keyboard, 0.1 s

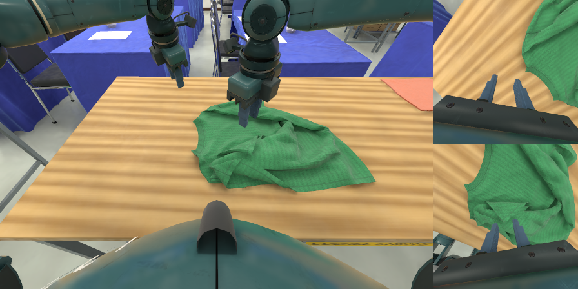R 76 266 327, 2 100 10, 70 -9 71, 30. L -124 266 513, 1 96 26, 56 21 -80, 36. Base. Head 0 48. Camera 1224, 0 74 67, 100 0 0

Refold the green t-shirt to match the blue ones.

R> a12 f7 s4 e3 L> d8 f7 w7 q2 l1
